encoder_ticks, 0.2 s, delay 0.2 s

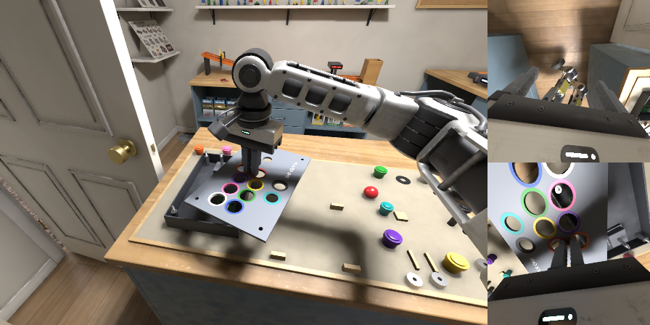R joints 86 39 -74 98 88 -104 -72, 457 -166 130, 0 0 -100, 76 65 0, 8. L joints 109 95 -79 133 -69 113 -93, 250 360 195, 0 0 -100, 71 -70 0, 110. Torso joints 388. Base. Camera 123 -29 417, 76 -27 -59, -34 -94 0
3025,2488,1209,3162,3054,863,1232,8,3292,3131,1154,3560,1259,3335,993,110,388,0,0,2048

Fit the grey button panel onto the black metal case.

3033,2418,1201,3082,3039,866,1060,0,3292,3132,1154,3561,1259,3335,993,110,388,0,0,2048
